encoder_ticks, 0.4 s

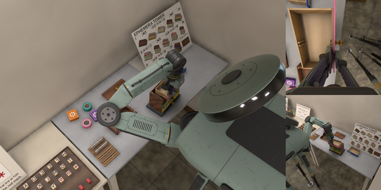R joints -38 102 59 136 -120 -98 -18, 462 -174 976, 1 -7 -100, -100 -6 0, 6. Torso joints 621. Base. Camera 56 503 2005, 39 -44 -81, -74 -67 0
1621,3207,2721,3594,687,934,1843,6,621,0,0,2048

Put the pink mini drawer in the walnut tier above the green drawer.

1616,3197,2738,3608,706,943,1836,0,621,0,0,2048
